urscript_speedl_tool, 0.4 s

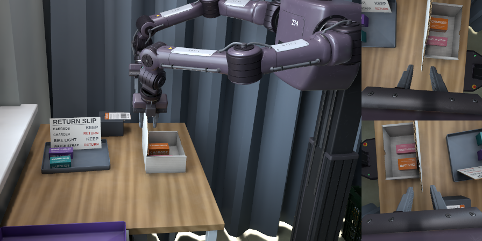R -128 568 1614, 5 93 -37, -99 -1 -15, 35. L -82 567 1303, -7 93 37, 99 1 16, 35. Base. Camera 792, 2 39 92, 100 -6 0

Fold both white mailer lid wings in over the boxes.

speedl(in_tool([-0.001, -0.003, 0.103, 0.00, 0.00, 0.02]), a=5) # right
rq_move(174) # right
speedl(in_tool([0.000, 0.001, 0.103, -0.01, 0.00, 0.02]), a=5) # left
rq_move(173) # left
set_base([0.000, 0.000, 0.000])
